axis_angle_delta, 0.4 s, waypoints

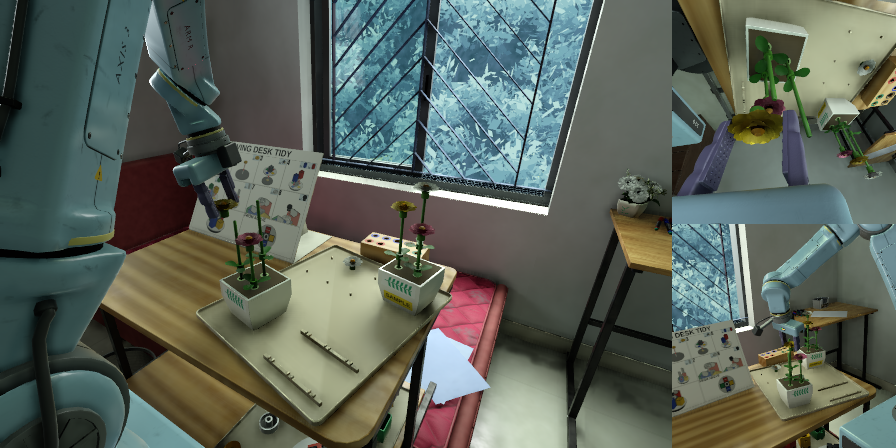R 443 199 1030, 14 -20 -97, 98 19 11, 47. Camera 42 -266 1232, 79 47 -40, 52 -86 0

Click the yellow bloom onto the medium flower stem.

position: 0.8 -0.1 -0.3; rotation: -0.02 0.01 1.00 0.5; gripper: 3.8
